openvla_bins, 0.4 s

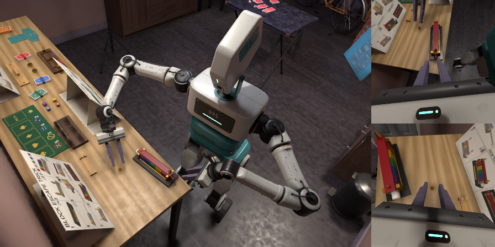R -336 192 1289, 19 95 25, -91 27 -33, 36. L 7 228 1155, -60 23 76, 50 -63 59, 27. Base. Camera 1192, 8 -65 -76

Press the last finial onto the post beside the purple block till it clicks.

129 147 141 128 128 128 72 128 128 128 128 128 128 53 128 128 128
